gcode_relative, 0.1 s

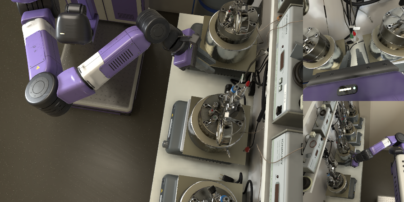R 447 600 215, 1 70 -71, 100 0 1, 20. Camera 895 498 1145, -31 -6 -95, -16 99 -1

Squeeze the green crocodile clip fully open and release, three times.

G91 G1 X-0.3 Y-11.2 Z7.2
